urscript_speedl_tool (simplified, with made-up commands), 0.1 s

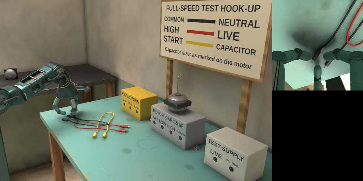R -316 484 1081, 0 100 0, -36 0 -93, 31, tips 0 -24 137, 20 12 136, -20 12 136. Base. Camera 1341, 0 32 95, 100 0 0

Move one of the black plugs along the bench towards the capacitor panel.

speedl(in_tool([-0.001, 0.001, 0.046, 0.00, 0.00, 0.00]), a=5)
rq_move(201)
set_thumb([0.000, 0.000, 0.000])
set_index([0.000, 0.000, 0.000])
set_middle([0.000, 0.000, 0.000])
set_base([0.000, 0.000, 0.00])
